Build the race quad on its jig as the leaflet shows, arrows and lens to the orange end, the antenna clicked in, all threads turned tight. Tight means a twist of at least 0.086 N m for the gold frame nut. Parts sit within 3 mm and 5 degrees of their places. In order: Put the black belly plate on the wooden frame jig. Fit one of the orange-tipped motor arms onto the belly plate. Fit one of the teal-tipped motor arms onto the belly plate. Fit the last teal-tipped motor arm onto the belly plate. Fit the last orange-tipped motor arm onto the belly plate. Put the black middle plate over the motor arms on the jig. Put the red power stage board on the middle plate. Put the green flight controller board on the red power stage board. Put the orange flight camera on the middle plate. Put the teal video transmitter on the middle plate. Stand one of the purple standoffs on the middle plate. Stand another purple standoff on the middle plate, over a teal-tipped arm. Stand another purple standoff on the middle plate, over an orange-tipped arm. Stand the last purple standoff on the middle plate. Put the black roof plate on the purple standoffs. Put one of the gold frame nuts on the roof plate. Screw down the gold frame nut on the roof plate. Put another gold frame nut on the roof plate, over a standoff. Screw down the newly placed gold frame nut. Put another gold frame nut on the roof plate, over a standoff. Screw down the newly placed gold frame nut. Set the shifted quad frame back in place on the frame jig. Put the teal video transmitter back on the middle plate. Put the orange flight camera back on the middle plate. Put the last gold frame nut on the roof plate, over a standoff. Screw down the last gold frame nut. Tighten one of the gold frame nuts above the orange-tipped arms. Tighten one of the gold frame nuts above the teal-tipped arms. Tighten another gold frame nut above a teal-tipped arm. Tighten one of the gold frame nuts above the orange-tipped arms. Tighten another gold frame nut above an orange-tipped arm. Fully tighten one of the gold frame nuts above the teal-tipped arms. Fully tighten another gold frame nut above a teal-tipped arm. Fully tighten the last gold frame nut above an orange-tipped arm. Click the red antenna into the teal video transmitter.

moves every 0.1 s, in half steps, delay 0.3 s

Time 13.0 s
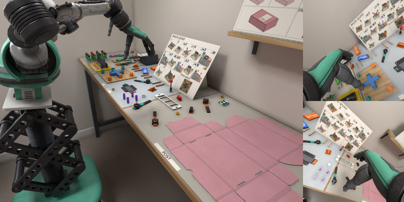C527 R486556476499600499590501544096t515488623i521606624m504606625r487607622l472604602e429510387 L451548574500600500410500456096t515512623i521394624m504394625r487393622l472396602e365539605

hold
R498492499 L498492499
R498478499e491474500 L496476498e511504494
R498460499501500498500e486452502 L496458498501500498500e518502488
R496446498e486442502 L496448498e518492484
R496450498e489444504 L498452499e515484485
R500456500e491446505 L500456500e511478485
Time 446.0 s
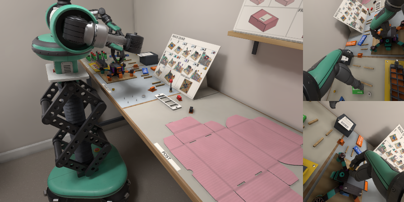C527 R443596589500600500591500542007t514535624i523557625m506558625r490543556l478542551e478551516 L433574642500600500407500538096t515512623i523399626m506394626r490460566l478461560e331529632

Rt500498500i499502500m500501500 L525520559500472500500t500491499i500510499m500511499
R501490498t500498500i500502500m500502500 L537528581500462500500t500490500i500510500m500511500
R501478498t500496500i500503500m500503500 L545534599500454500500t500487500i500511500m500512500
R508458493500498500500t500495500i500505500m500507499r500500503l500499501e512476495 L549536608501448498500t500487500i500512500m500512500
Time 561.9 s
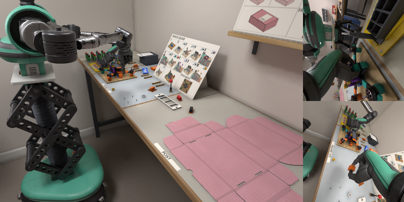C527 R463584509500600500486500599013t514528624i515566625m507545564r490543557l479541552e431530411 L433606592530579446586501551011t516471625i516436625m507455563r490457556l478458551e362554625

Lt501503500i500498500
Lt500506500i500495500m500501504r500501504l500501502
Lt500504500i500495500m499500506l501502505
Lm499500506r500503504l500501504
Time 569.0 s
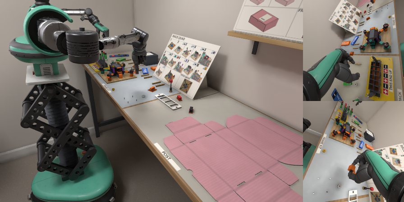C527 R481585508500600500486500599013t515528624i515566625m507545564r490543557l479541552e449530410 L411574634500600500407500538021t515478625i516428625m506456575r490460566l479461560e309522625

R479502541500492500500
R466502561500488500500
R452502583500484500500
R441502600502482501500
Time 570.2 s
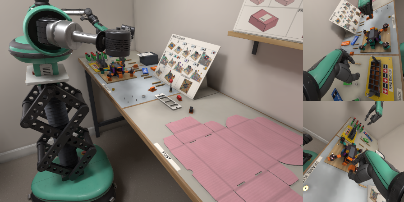C527 R454586553500600501458499591013t515528624i515566625m507545564r490543557l479541552e470535446 L411573634500600500407500538021t515478625i516428625m506456575r490460566l479461560e309522625

R491530518
R498526504
R500516500
hold
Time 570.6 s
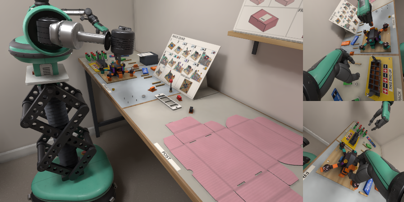C527 R447590565499600501450498587013t515528624i515566625m507545564r490543557l479541552e473538461 L411573634500600500407500538021t515478625i516428625m506456575r490460566l479461560e309522625

hold
hold
R505504498
R509508496
R506510497
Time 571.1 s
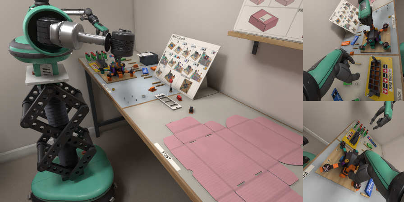C527 R446593566499600502450498587013t515528624i515566625m507545564r490543557l479541552e473540462 L411573634500600500407500538021t515478625i516428625m506456575r490460566l479461560e309522625

R501508498
R500504500
hold
hold
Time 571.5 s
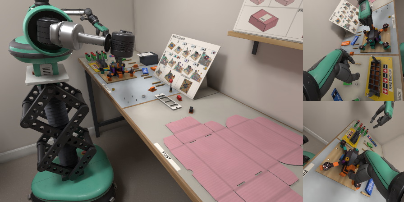C527 R448594565499600502450498587013t515528624i515566625m507545564r490543557l479541552e472540462 L411573634500600500407500538021t515478625i516428625m506456575r490460566l479461560e309522625

hold
Rt500504499i500496499
Rt500501500i500499500
Rt500499500i500501500
Rt500498500i500502500
Rt500498500i500502500
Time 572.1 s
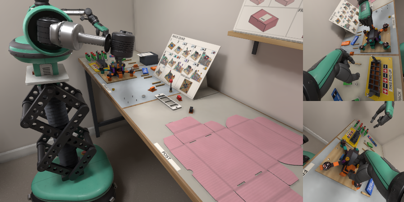C527 R448595565499600502450498587013t515527624i515566625m507545564r490543557l479541552e472541462 L411573634500600500407500538021t515478625i516428625m506456575r490460566l479461560e309522625

Rt500497500i500503500
Rt500495500i500505500m500499504r500500502l500499502
Rm500499507l500499503
Rm500499507r500497504
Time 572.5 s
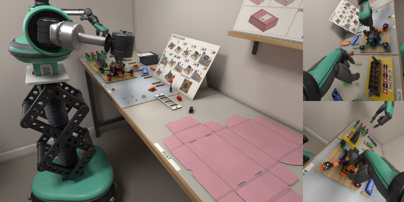C527 R448595565499600502450498587017t515525624i515569625m507545564r490543557l479541552e472541462 L411573634500600500407500538021t515478625i516428625m506456575r490460566l479461560e309522625

Rm500500505r500499504
Rm500500503l500500502
Rm500500502r500500502
Rr500500502l500500502
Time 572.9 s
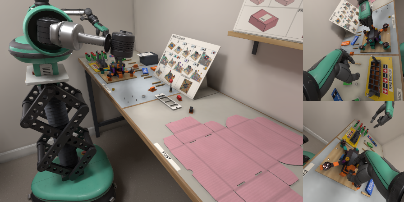C527 R448595565499600502450498587023t515521624i515573625m507543571r490541561l478540555e472541462 L411573634500600500407500538021t515478625i516428625m506456575r490460566l479461560e309522625

Rr500500502
R500494500r500500502l500500502
R498484499
R500474500499504502500r500499501l501500501
R501468498496512507500
R503472499493524514500
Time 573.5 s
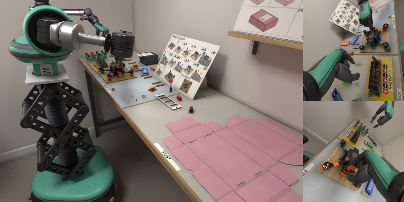C527 R448594565499600502450498587023t515520624i515574625m507543574r490541565l478540558e472541462 L411573634500600500407500538021t515478625i516428625m506456575r490460566l479461560e309522625

R505484498491538522500l500499501e500486491
R508494497490548527500
R509498496491550529500
R508502493493550530500
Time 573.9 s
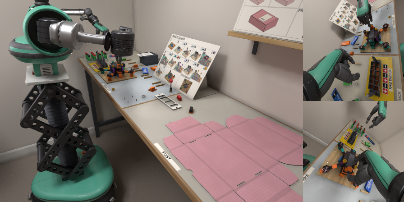C527 R448589565494600499459498591023t515520624i515574625m507543574r490540566l479540559e473538461 L411573634500600500407500538021t515478625i516428625m506456575r490460566l479461560e309522625

R508502493498550530500
R505504494501550532500
R506506492504550531500
R505508491507550531500
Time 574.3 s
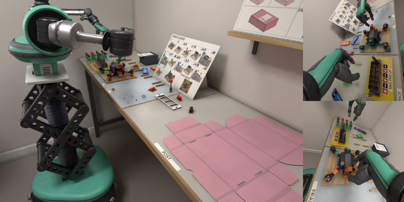C527 R449588564473596499494499600023t515520624i515574625m507543574r490540566l478539560e472538457 L411574634500600500407500538021t515478625i516428625m506456575r490460566l479461560e309522625

R505510491509550530500e488510458
R504514493514550530500e485514456
R502516492516548529500
R500518491519548528500
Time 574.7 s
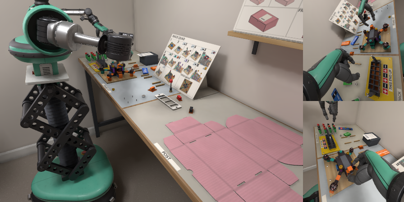C527 R449589563454587515531500595023t515520624i515574625m507543574r490540566l478539560e470541448 L411573634500600500407500538021t515478625i516428625m506456575r490460566l479461560e309522625

R499522493522550527500
R498522495524548524500
R497520494522542518500
R498514495518534514500
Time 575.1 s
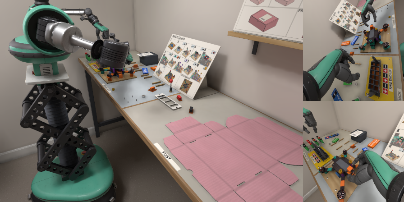C527 R449592563446573543562500578023t515520624i515574625m507543574r490540566l478539560e466546439 L411573634500600500407500538021t515478625i516428625m506456575r490460566l479461560e309522625

R499510497513522509500
R500506500509512505500
R500502500504506502500
hold
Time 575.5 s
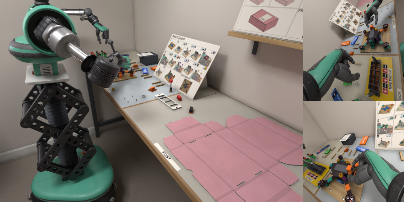C527 R449595563454557568583501556023t515520624i515574625m507543574r490540566l478539560e456561431 L411573634500600500407500538021t515478625i516428625m506456575r490460566l479461560e309522625

hold
R498502504t501503500i500497500
R496506507t501505500i500495500
R495508509t500501500i500499500
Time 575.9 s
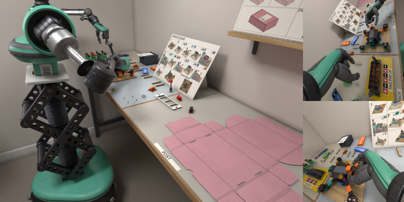C527 R449595563457553573586501551023t515520624i515574625m507543574r490540566l478539560e453564430 L411573634500600500407500538021t515478625i516428625m506456575r490460566l479461560e309522625

R495506509t500505499i500495499m500500499r500500499l501501499
R497504505t500502500i500498500m500500501r500500501l501500500
Rt500503500i500497500m499500500r500501500
Rt501506499i501493499m500500498r500501498l500500498
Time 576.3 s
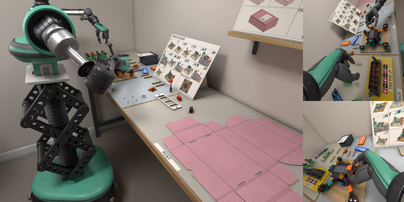C527 R448596564457553573586501551018t515523624i515571625m507543574r490540566l478539560e453566432 L411573634500600500407500538021t515478625i516428625m506456575r490460566l479461560e309522625

Rt500499500i499500500m500500501r500501500l500501500
Rt500501500i500499500r500500501
Rt499502501i499498501l500500501
Ri500496500
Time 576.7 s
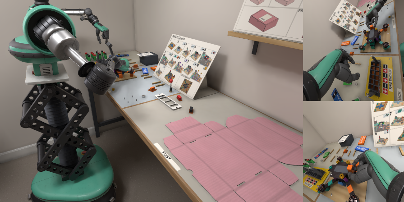C527 R448597565457553573586501551010t516529624i516565625m506543572r490541565l479539559e453566432 L411573634500600500407500538021t515478625i516428625m506456575r490460566l479461560e309522625

Rt499504500i500495500
Rt500505500i501494500
Rt500501500i500499500
Rt501505498i501496498m500500499r500500499
Rt501509497i501492497m500500497r500500497l501500497
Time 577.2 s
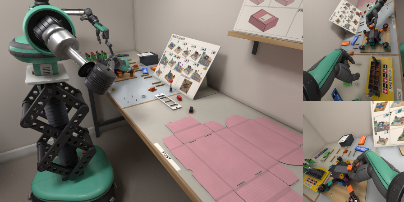C527 R448597565457553573586501551008t515530625i515563625m506543575r490541566l478539560e453566432 L411573634500600500407500538021t515478625i516428625m506456575r490460566l479461560e309522625

hold
Rm500500497r500500497
Rm500500497r500500497l501500498
Rm500500497l501500498
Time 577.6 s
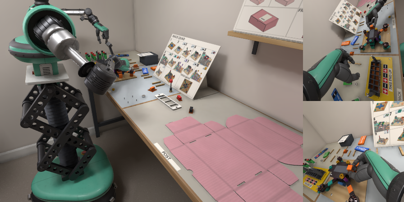C527 R448597565457553573586501551006t515532624i516562625m507543573r490541565l479539559e453566432 L411573634500600500407500538021t515478625i516428625m506456575r490460566l479461560e309522625

Rm500500497r500500497l500500498
R500498500m500500497l500500498
R500494500m500500497r500501497l500500498
R502490496
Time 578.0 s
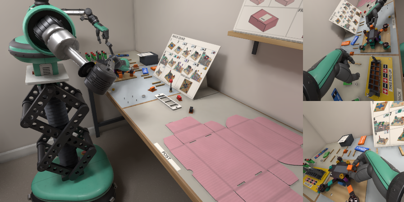C527 R448597565457553573586501551006t515532624i515562625m507543569r490540561l479539555e453566432 L411573634500600500407500538021t515478625i516428625m506456575r490460566l479461560e309522625

R507490488m500500497r500501498l500501498
R512496477
R513502475
R511510479m500501498r499501499l500501499
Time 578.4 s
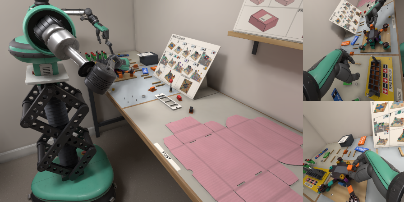C527 R449595564457553573586501551006t515532624i515562625m507544566r490541558l479539553e453566432 L411573634500600500407500538021t515478625i516428625m506456575r490460566l479461560e309522625

R507518488
R502524496
R500526500
R500526500
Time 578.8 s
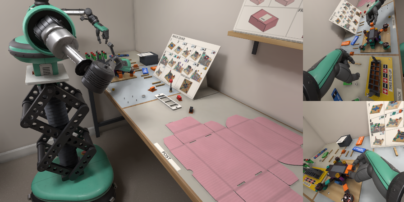C527 R451597559457553573586501551006t515532624i515562625m507544563r490542557l478541551e453563428 L411573634500600500407500538021t515478625i516428625m506456575r490460566l479461560e309522625

R500522500
R500516500500502500500
hold
hold
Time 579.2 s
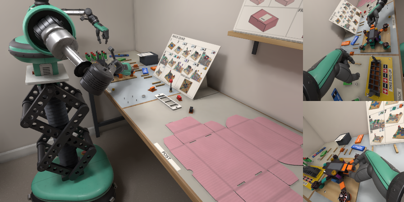C527 R451602559457553573586501551006t515532624i515562625m507545562r490542556l478541551e451565428 L411573634500600500407500538021t515478625i516428625m506456575r490460566l479461560e309522625

hold
R495500504501500498500
R493502510502500496500
R493502512
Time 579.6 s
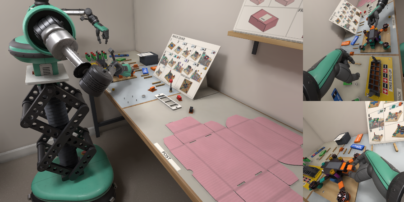C527 R451604559457553573587501550006t515532624i515562625m507545562r490542556l478541551e450566428 L411573634500600500407500538021t515478625i516428625m506456575r490460566l479461560e309522625

R493500512
R493498514
R491500513e504506514
R492500511
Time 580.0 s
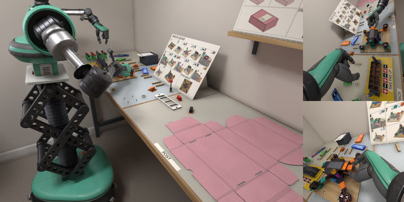C527 R450604561458553574587499550006t515532624i515562625m507545562r490542556l478541551e449568429 L411573634500600500407500538021t515478625i516428625m506456575r490460566l479461560e309522625

R493500512
R493500512
R494500511
hold
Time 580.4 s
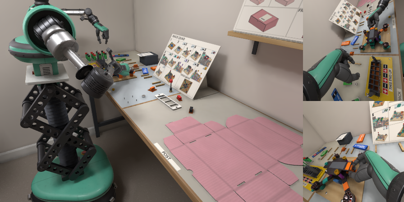C527 R448604564458553574587499550006t515532624i515562625m507545562r490542556l478541551e450570432 L411573634500600500407500538021t515478625i516428625m506456575r490460566l479461560e309522625

R499498502
hold
hold
R500502500
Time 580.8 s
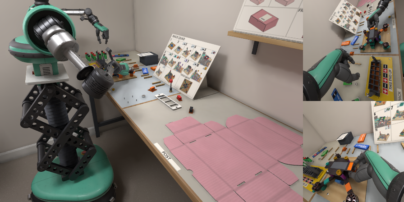C527 R447604566458553574587499550006t515532624i515562625m507545562r490542556l478541551e450572434 L411573634500600500407500538021t515478625i516428625m506456575r490460566l479461560e309522625

R500504500
R501506498
R501504498
R500502500
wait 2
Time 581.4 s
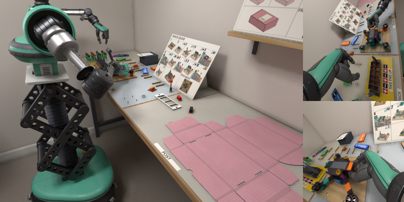C527 R447605566458553574587499550006t515532624i515562625m507545562r490542556l478541551e450572434 L411573634500600500407500538021t515478625i516428625m506456575r490460566l479461560e309522625

Rt500506498i501494498r500501499
Rt500502500i500498500r500501500
Rt500499500i500501500r500499500
Rt500499500i500501500r500499500
Rt500498500i500502500
Rt500498500i500503500
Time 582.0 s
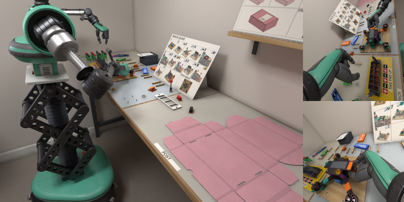C527 R447605566458553574587499550007t515531624i515562625m507545562r490543556l478541551e450572434 L411573634500600500407500538021t515478625i516428625m506456575r490460566l479461560e309522625

Rt500494500i500506500m500500502r500500502l500499501
R500500500i500506500m500499506r500499504l501498503
Rl501499505
Ri500501500m499500506r500499506
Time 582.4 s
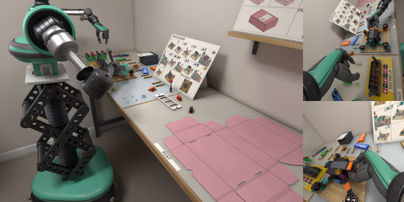C527 R447605566458553574587499550010t515529624i515564625m507545562r490542556l478541551e450572434 L411573634500600500407500538021t515478625i516428625m506456575r490460566l479461560e309522625

Rm499500506l500500502
Rm500500502r500500504l500500502
Rm500500502r500500502
Rm500500502r500500502l500500502
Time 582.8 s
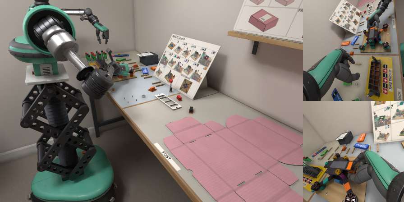C527 R447605566458553574587499550018t515524624i515570625m507544569r490541561l479540556e449572434 L411573634500600500407500538021t515478625i516428625m506456575r490460566l479461560e309522625

Rl500500502
R503496495
R507494488
R513492480l501499501
R516488474
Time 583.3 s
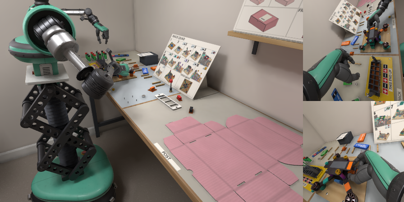C527 R447605566458553574587499550018t515524624i515570625m506543574r490540566l478540559e450572434 L411573634500600500407500538021t515478625i516428625m506456575r490460566l479461560e309522625

R519480469
R517474468
R512476477
R507480486
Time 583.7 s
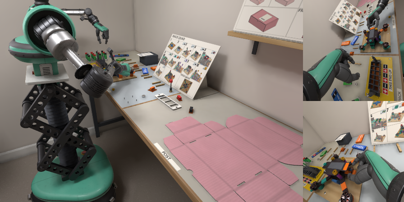C527 R450603561458553574587499550018t515524624i515570625m506543574r490540566l479539560e450569430 L411573634500600500407500538021t515478625i516428625m506456575r490460566l479461560e309522625

hold
R501496498
hold
hold
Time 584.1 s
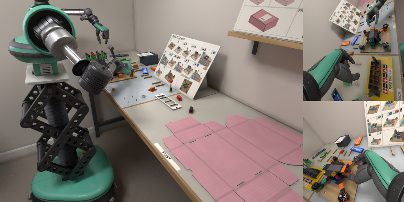C527 R453598557458553574587499550018t515524624i515570625m506543574r490540566l479539560e451563425 L411573634500600500407500538021t515478625i516428625m506456575r490460566l479461560e309522625

hold
Rt500496501i500505501m500500505
Rt500485502i501517502m499502521
Rt500473501i503526501m498522542
Rt500470498i507527498m498555544
Rt500479496i506518496m499554526
Ri505509498m502539507
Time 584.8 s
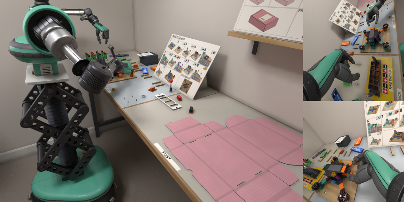C527 R453598557458553574587499550026t515518626i516577627m506543582r490540566l479539560e451562425 L411573634500600500407500538021t515478625i516428625m506456575r490460566l479461560e309522625

Rt500496499m502517500
Rm502507500
hold
hold
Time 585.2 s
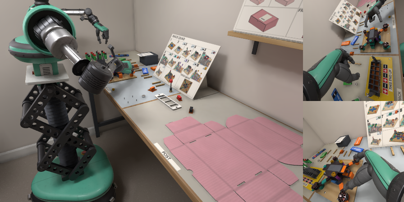C527 R453598557458553574587499550096t515489623i523603625m505599626r490540566l479539560e451562425 L411573634500600500407500538021t515478625i516428625m506456575r490460566l479461560e309522625

R501498498496496498500t500503501i500494501m500497500
R502494496491492495500t500508501i500488501m500492499
R505488491485482490500t500511501i500486501m500489500
R505484487479474484500t500512500i500488500m500488500
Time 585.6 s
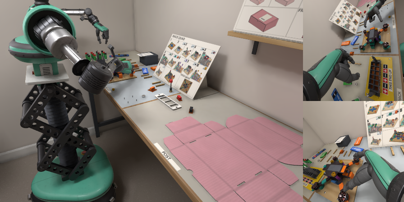C527 R453598557458553574587499550096t515488623i524606624m506606626r490540566l479539560e451562425 L411573634500600500407500538021t515478625i516428625m506456575r490460566l479461560e309522625

R505482482474466480500t500512500i500488500m500487500
R503482481472462476500t500513500i500489500m500488500
R503482481473460474500t500514500i500488500m500488500e530434516
R501484480476460474500t500512500i500488500m500488500e523446517
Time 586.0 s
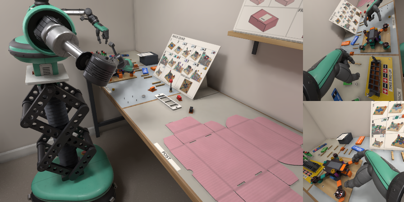C527 R453597555454563562580499560078t515499624i524590626m506595625r490540566l479539560e457553426 L411573634500600500407500538021t515478625i516428625m506456575r490460566l479461560e309522625

R500486479480458474500t500510500i500488500m500488500
R497490480483456473500t500509500i500494500m500488500
R495494479486454475500t500509500i500496500m500495500
R493498478490452477500t500503500i500498500m500495500
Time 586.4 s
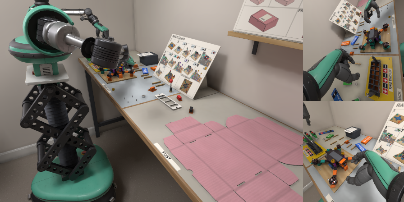C527 R454594550454582535560499580046t515516624i524575626m506579625r490540566l479539560e463540429 L411574634500600500407500538021t515478625i516428625m506456575r490460566l479461560e309522625

R492500477492452476500t500503500m500498500
R490504477496450478500t500502499i500497499m500497499l500500499
R490508477499448481500t500502500i500499500m500499500l500501500
R491512475499448484500
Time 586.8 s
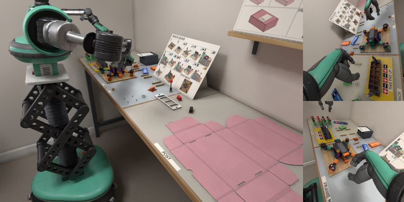C527 R453593544463592512530500595027t515525624i524567626m506568625r490540566l479539560e465536431 L411573634500600500407500538021t515478625i516428625m506456575r490460566l479461560e309522625

R489514474500448487500i500501500
R486516475501448489500e503502506
R486516475501448489500
R488516476504448488500l500499500
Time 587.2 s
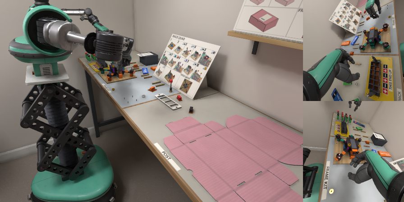C527 R452595538475597499492500600024t515527624i524566625m506566625r490540566l479539560e465536432 L411573634500600500407500538021t515478625i516428625m506456575r490460566l479461560e309522625

R486518475505446491500
R487518473505446491500
R488518471506448492500
R487516473506448492500
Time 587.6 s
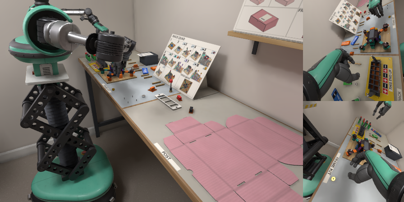C527 R449599532485599492455500590024t515527624i524566625m506566625r490540566l479539560e466537433 L411573634500600500407500538021t515478625i516428625m506456575r490460566l479461560e309522625

R485516472508448493500e503502508
R487516473508448493500
R489516474507452495500
R490514477506458497500
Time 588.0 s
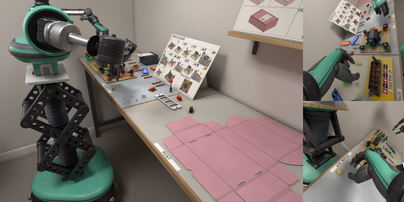C527 R447603526494600493424500566024t515527624i524566625m506566625r490540566l478539560e466540435 L411573634500600500407500538021t515478625i516428625m506456575r490460566l479461560e309522625

R493510483505468498500
R496506491503480499500
R497502496503492499500
hold
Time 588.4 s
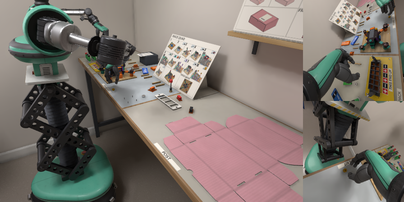C527 R445606521500600498406500535024t515527624i524566625m506566625r490540566l478539560e466540436 L411573634500600500407500538021t515478625i516428625m506456575r490460566l479461560e309522625

R501500498500500500500
hold
hold
R502508496
